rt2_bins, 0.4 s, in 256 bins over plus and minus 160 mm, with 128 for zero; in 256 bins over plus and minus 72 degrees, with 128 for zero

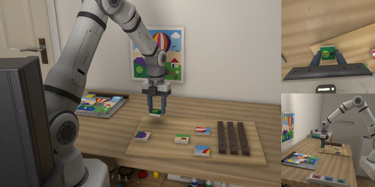R 509 -268 55, 0 0 -100, -38 -92 0, 47. Base. Camera -669 -313 561, 94 9 -34, 8 -100 -4

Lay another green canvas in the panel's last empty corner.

0 152 205 133 128 129 93 159 128 128 128
